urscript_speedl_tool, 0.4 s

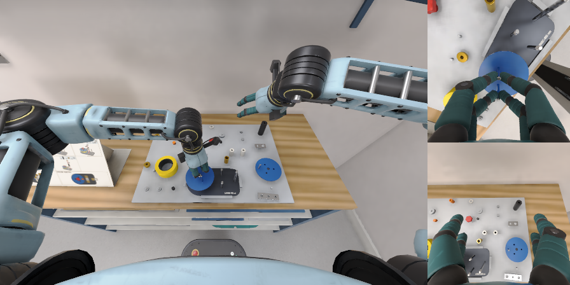R 151 296 371, 0 80 60, 100 0 0, 112, tips 19 -66 131, 19 66 131, -19 66 131, -19 -66 131. L -59 469 248, 1 100 0, 50 0 -87, 0, tips 18 8 130, 19 -8 131, -19 -9 131, -19 7 131. Base. Head 0 52. Camera 575, 0 78 62, 100 0 0

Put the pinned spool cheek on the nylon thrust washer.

speedl(in_tool([0.000, 0.000, 0.000, 0.00, 0.00, 0.00]), a=5) # right
rq_move(0) # right
set_thumb([0.000, 0.000, 0.000]) # right
set_index([0.000, 0.000, 0.000]) # right
set_middle([0.000, 0.000, 0.000]) # right
set_ring([0.000, 0.000, 0.000]) # right
speedl(in_tool([0.000, 0.000, 0.022, 0.00, 0.00, 0.00]), a=5) # left
rq_move(255) # left
set_thumb([0.000, 0.000, 0.000]) # left
set_index([0.000, 0.000, 0.000]) # left
set_middle([-0.003, 0.003, -0.003]) # left
set_ring([0.000, 0.000, 0.000]) # left
set_base([0.000, 0.000, 0.000])
set_head([0.00, 0.00])
